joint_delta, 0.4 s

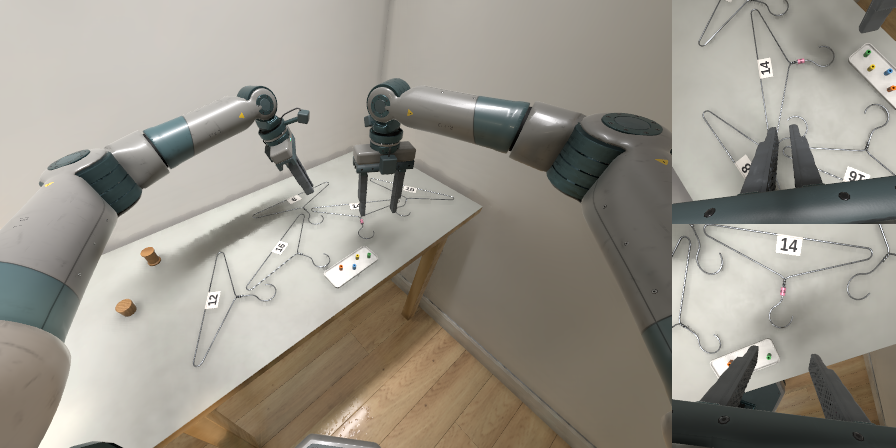R joints 93 15 -92 77 -84 92 47, 664 -39 130, -8 -2 -100, 26 -97 0, 70. L joints 81 32 -75 74 -88 79 -36, 751 159 115, 9 -36 -93, -97 -24 0, 16. Torso joints 660. Base. Camera 138 10 588, 70 8 -71, 11 -99 0

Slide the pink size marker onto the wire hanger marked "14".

done
